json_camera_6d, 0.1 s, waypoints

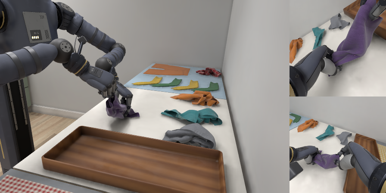R -129 -5 769, 8 68 73, 98 9 -19, 0, tips 16 41 123, 16 56 125, 7 45 63, -10 43 56, -22 42 51. L -101 72 916, -9 99 14, -96 -13 25, 6, tips 15 -33 123, 16 -65 125, 7 -44 66, -10 -42 59, -22 -41 53. Base. Camera 401, 4 -94 -34
{"right": {"position": [-0.129, -0.005, 0.769], "rotation": [0.197, -0.727, 0.658, 0.977, 0.088, -0.195], "gripper": 0.000, "thumb": [0.016, 0.041, 0.123], "index": [0.016, 0.056, 0.125], "middle": [0.007, 0.045, 0.063], "ring": [-0.010, 0.043, 0.056], "little": [-0.022, 0.042, 0.051]}, "left": {"position": [-0.101, 0.072, 0.916], "rotation": [-0.266, 0.115, -0.957, -0.960, -0.126, 0.252], "gripper": 0.006, "thumb": [0.015, -0.033, 0.123], "index": [0.016, -0.065, 0.125], "middle": [0.007, -0.044, 0.066], "ring": [-0.010, -0.042, 0.059], "little": [-0.022, -0.041, 0.053]}, "base": [0.000, 0.000, 0.000]}

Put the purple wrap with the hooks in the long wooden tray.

{"right": {"position": [-0.129, -0.005, 0.769], "rotation": [0.197, -0.722, 0.663, 0.977, 0.088, -0.194], "gripper": 0.000, "thumb": [0.016, 0.051, 0.119], "index": [0.018, 0.045, 0.120], "middle": [0.007, 0.044, 0.064], "ring": [-0.010, 0.042, 0.056], "little": [-0.021, 0.041, 0.052]}, "left": {"position": [-0.101, 0.072, 0.916], "rotation": [-0.267, 0.115, -0.957, -0.960, -0.120, 0.254], "gripper": 0.000, "thumb": [0.015, -0.036, 0.123], "index": [0.016, -0.060, 0.124], "middle": [0.006, -0.045, 0.066], "ring": [-0.010, -0.042, 0.058], "little": [-0.021, -0.041, 0.054]}, "base": [0.000, 0.000, 0.001]}
